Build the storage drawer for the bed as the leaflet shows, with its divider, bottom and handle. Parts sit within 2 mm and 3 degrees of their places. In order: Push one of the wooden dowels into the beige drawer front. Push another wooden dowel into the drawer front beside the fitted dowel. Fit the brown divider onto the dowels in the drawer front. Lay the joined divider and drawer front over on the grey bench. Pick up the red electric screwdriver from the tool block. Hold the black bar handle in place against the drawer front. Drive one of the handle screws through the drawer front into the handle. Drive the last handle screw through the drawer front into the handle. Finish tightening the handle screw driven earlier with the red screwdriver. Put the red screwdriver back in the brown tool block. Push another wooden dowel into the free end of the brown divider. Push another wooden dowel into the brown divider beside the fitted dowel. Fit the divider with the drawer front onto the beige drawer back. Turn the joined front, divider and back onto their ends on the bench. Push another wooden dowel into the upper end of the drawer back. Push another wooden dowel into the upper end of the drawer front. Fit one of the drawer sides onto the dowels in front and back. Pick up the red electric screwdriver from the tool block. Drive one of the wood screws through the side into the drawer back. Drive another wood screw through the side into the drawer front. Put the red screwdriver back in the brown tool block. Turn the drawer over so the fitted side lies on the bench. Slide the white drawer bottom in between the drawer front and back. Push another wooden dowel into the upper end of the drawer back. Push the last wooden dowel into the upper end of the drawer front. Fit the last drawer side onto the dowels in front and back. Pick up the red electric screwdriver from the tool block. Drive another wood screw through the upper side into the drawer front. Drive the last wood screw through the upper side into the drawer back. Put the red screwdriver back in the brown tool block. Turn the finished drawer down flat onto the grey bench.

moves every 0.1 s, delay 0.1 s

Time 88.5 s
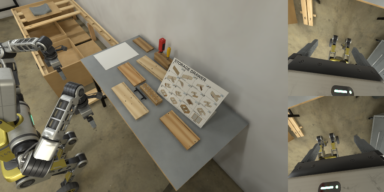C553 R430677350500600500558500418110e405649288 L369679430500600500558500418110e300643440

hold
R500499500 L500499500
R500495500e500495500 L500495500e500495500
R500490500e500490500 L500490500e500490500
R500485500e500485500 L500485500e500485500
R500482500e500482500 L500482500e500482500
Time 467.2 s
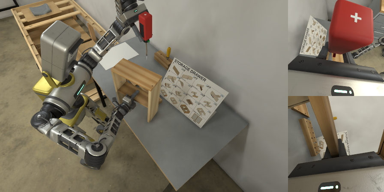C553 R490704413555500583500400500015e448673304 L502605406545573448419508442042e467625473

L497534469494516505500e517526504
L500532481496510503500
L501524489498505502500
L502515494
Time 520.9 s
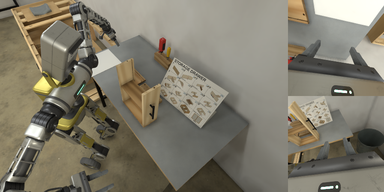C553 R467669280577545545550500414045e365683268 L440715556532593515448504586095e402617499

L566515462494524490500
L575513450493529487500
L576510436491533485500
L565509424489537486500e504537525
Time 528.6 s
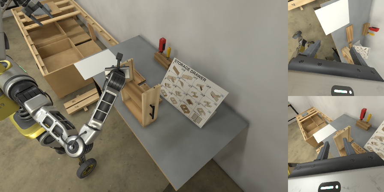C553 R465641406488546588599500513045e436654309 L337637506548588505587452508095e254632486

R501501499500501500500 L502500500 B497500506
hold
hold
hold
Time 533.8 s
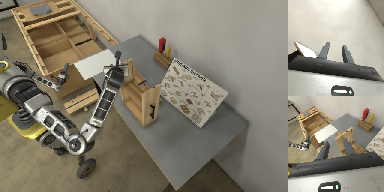C553 R464642408488546588599500514045e436655309 L344727500530454583528421446040e276702459

L529540469470499485500e526519474
L531536465472499485500e526517472
L531531466474499486500e525514472
L530525471478499488500e522510476
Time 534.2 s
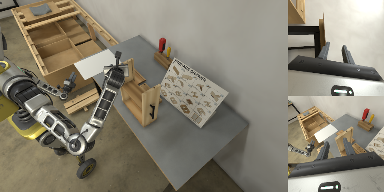C553 R464642408488546588599500514045e436655309 L357743486522486597508402484040e287710448

L523516486485499492500e517506486
L515509500491500496500e510501496
L508503508496500498500e505498503
L504501509
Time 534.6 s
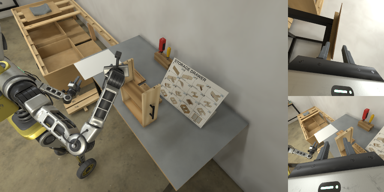C553 R464641408488546588599500514045e436655309 L364748484520500598500400500040e293711444

hold
hold
hold
hold
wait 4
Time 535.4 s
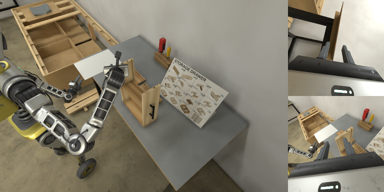C553 R464642408488546588599500514045e436655309 L365748485521500598500400500040e293711445

L501500504
L502500509
L503500517
L504500522
L505500524
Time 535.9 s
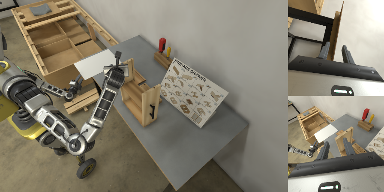C553 R464642408488546588599500514045e436655309 L366748490521500598500400500040e294710447

L505500523
L504500518
L503500512500500500460
L502501505
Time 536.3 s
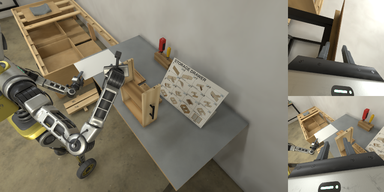C553 R464642408488546588599500514045e436655309 L368748499520499598500400499037e296709449

hold
L500500500
L500499500
L500496500
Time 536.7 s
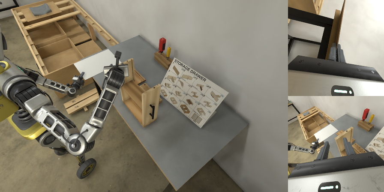C553 R464642408488546588599500514045e436655309 L368748500520500598500400500003e296709450

L500490500
L500480500e491496510
L502473501501501499500e491494513
L511469505502504499500
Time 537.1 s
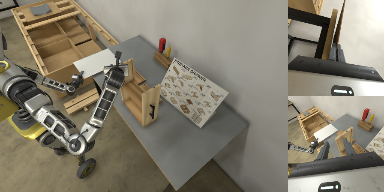C553 R464642408488546588599500514045e436655309 L368741500521502598501400501003e293707453

L521470508503507500500
L535471513504511500500
L545472516505514500500
L550471516505515501500e519486520
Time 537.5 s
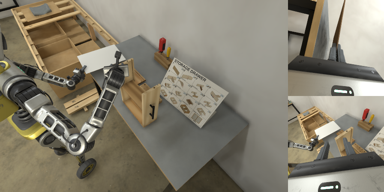C553 R464642408488546588599500514045e436655309 L382729505536499593502400498003e295703460

L550470514505516501500e520483521
L550467513506517501500e519482520
L549465511507517502500e519481518
L548463508507517503500e519480518
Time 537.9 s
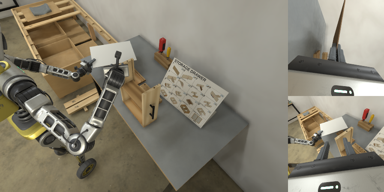C553 R464642408488546588599500514045e436655309 L403716511558494581505401489003e303696468

L546462506507516503500e518478517
L544459505508516503500e518476517
L542457503508517504500e517474516
L540455500509517505500e516472516
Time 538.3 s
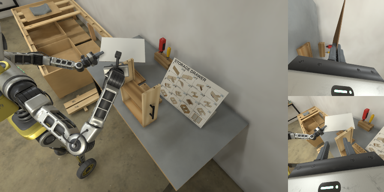C553 R464642408488546588599500514045e436655309 L423699513578492563509403477003e310685476

L537454498509517505500e516470515
L534452497510516505500e515468514
L531450495511516506500e514465513
L527448492512516506500e513462512
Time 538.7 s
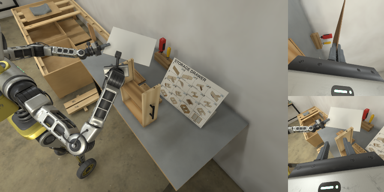C553 R464642408488546588599500514045e436655309 L438679512592495540511408461003e316670483

L523447491512516507500
L519445489512516507500
L514444487513515508500
L509444486514514508500
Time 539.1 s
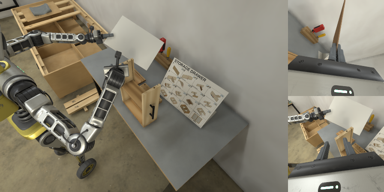C553 R464642408488546588599500514045e436655309 L446657507599504515512419442003e321649487

L504444485514514507500
L499445484513513507500
L494445483513512508500
L489446483514511509500
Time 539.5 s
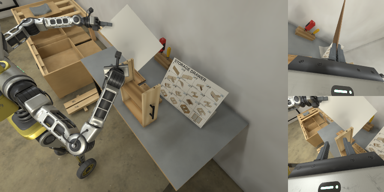C553 R464642408488546588599500514045e436655309 L446634501598517497509434425003e321630487

L485448482514511509500
L481450483513510509500
L477452483512509509500e496461488
L474454482512508509500e494461487
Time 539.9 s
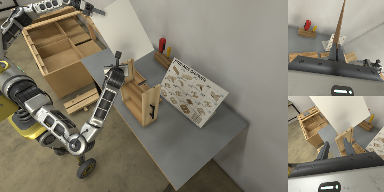C553 R464642408488546588599500514045e437655309 L438613493593536487506452412003e320613482

L471455481512507509500e493465487
L469457481512507509500e492467487
L466460481511506508500
L464461480510506508500
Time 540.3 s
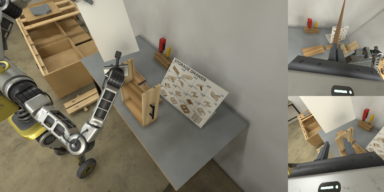C553 R464642408488546588599500514045e437655309 L424595485584552486503470405003e316599476

L462463480510505508500
L461464479510505508500
L460466479510504508500
L459468478509503508500e488475480
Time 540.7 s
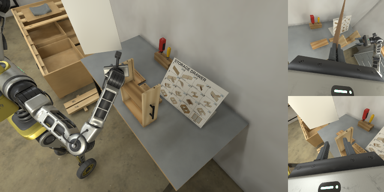C553 R464642408488546588599500514045e436655309 L407580476574566489499485401003e311588469

L458469478509503507500e487476479
L458472478508503507500e487479481
L461476479507503506500e489482483
L470482484506502504500e492487487
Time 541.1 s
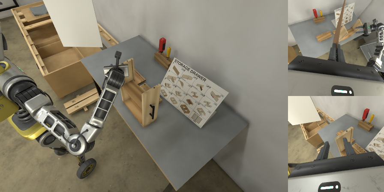C553 R464642408488546588599500514045e437655309 L390569466565576495495497400003e305579460

L481488490504501502500e495491492
L492495496501500501500e499494497
L498499499500500500500e501497500
Le502499500
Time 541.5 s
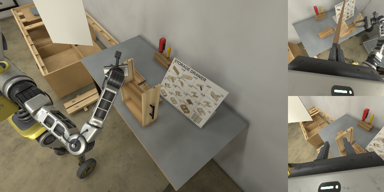C553 R464642408488546588599500514045e437655309 L384566464563578497495500400003e304578457

hold
L500499500500500500500
hold
B502500497
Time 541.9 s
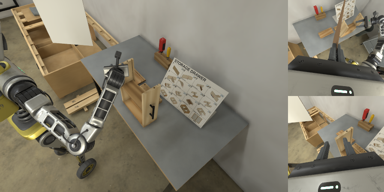C553 R464642408488546588599500514045e437655309 L384566464562578497495500400003e304578457

B506500490
B511500480
R501501500 B517499470
L501500500500501500500 B524499459
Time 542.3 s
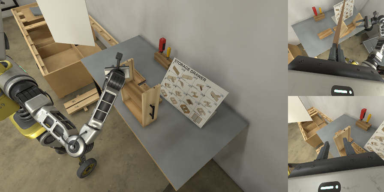C553 R467641405491546589600500510045e436655308 L390566464562578494491500400003e308578460

R501501499 B529499450
L502500500 B533499442
B537498435
R500500499 L501499499 B541497428
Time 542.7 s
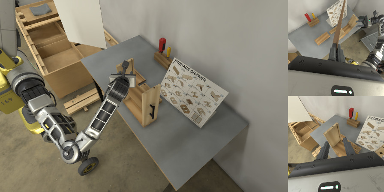C553 R480642389507546589600500492045e431656300 L414566462560578483472500404003e335578473

B544497424
B545497421
B546496419
B546496419
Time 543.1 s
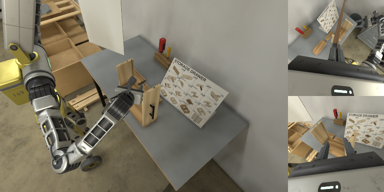C553 R492642367528546585595500469045e424656291 L446566453554578469450500413003e371578482

B545496421
L500499499 B544497423
B541497427
B538498433
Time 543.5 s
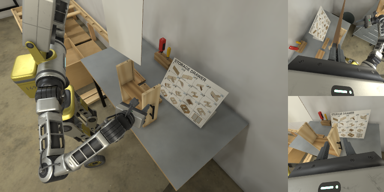C553 R499642342546546576585500448045e415656284 L473566436546578458432500427003e407578482

B534498440
B530499447
L499499501 B525499456
B520499466
